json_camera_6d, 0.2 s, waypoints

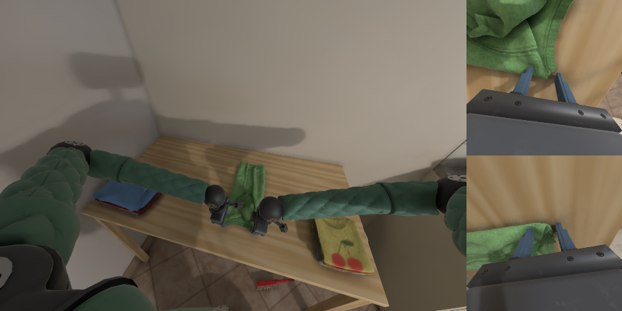R 100 324 745, -17 63 76, -26 71 -65, 44. L -41 303 772, 15 70 70, -26 71 -65, 44. Base. Camera 1556, 0 -75 -66
{"right": {"position": [0.100, 0.324, 0.745], "rotation": [0.949, 0.311, -0.044, -0.263, 0.710, -0.653], "gripper": 0.044}, "left": {"position": [-0.041, 0.303, 0.772], "rotation": [0.954, 0.085, -0.287, -0.261, 0.710, -0.654], "gripper": 0.044}, "base": [0.000, 0.000, 0.000]}

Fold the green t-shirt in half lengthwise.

{"right": {"position": [0.100, 0.326, 0.746], "rotation": [0.949, 0.311, -0.044, -0.263, 0.710, -0.654], "gripper": 0.044}, "left": {"position": [-0.041, 0.305, 0.774], "rotation": [0.954, 0.086, -0.287, -0.261, 0.710, -0.654], "gripper": 0.044}, "base": [0.000, 0.000, 0.000]}
